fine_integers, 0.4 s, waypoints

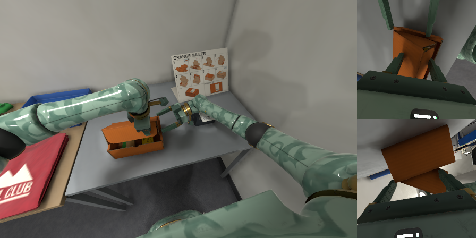R 535 -41 93, -7 96 -27, -99 -4 12, 110. L 484 25 147, 26 -1 -97, -96 7 -26, 64. Base. Head -16 49. Camera 149 -21 548, 63 -18 -76, -27 -96 0
53453,-4060,9311,-14060,14745,11923,11000,48387,2493,14702,-20121,21527,-2737,6392,0,0,0,-2723,8575

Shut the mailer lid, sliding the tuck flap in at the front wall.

53460,-4038,9249,-14057,14750,11937,11000,47382,2498,12056,-19191,20588,-4388,6296,-11,5,-1,-2720,8575
